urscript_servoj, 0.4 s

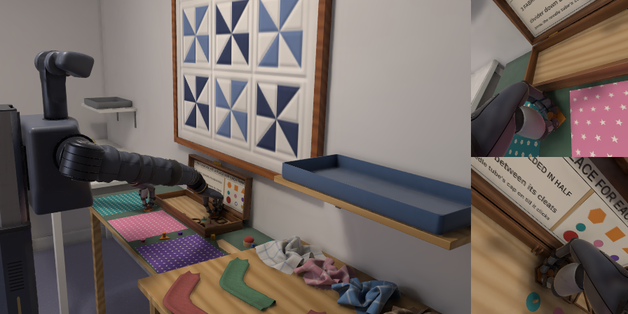R joints 73 -14 -101 37 -136 52 -110, 677 122 28, 7 -1 -100, 100 6 7, 3, tips 15 37 124, 24 52 124, 6 59 125, -10 43 56, -22 42 51. L joints 34 69 -62 115 25 -68 85, 477 367 20, 0 0 -100, -88 -47 0, 5, tips 16 -36 124, 24 -56 125, 6 -55 125, -10 -43 56, -22 -42 51. Torso joints 630. Base. Camera -214 -1474 705, 52 82 -23, 85 -53 1
servoj([1.2683, -0.2482, -1.7596, 0.6482, -2.3709, 0.9073, -1.9212]) # right
rq_move(247) # right
set_thumb([0.015, 0.037, 0.124]) # right
set_index([0.024, 0.052, 0.124]) # right
set_middle([0.006, 0.059, 0.125]) # right
set_ring([-0.010, 0.043, 0.056]) # right
set_little([-0.022, 0.042, 0.051]) # right
servoj([0.5972, 1.2116, -1.0746, 2.0104, 0.4332, -1.1836, 1.4803]) # left
rq_move(243) # left
set_thumb([0.016, -0.036, 0.124]) # left
set_index([0.024, -0.056, 0.125]) # left
set_middle([0.006, -0.055, 0.125]) # left
set_ring([-0.010, -0.043, 0.056]) # left
set_little([-0.022, -0.042, 0.051]) # left
set_torso([0.630])
set_base([0.000, 0.000, 0.0000])

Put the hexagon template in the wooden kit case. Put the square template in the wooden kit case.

servoj([1.2642, -0.2644, -1.7576, 0.6179, -2.3634, 0.8984, -1.9358]) # right
rq_move(255) # right
set_thumb([0.014, 0.045, 0.121]) # right
set_index([0.023, 0.049, 0.123]) # right
set_middle([0.006, 0.051, 0.123]) # right
set_little([-0.022, 0.041, 0.051]) # right
servoj([0.5976, 1.2107, -1.0743, 2.0086, 0.4344, -1.1832, 1.4788]) # left
rq_move(255) # left
set_thumb([0.015, -0.046, 0.120]) # left
set_index([0.023, -0.050, 0.123]) # left
set_middle([0.006, -0.049, 0.122]) # left
set_ring([-0.010, -0.043, 0.055]) # left
set_little([-0.021, -0.042, 0.051]) # left
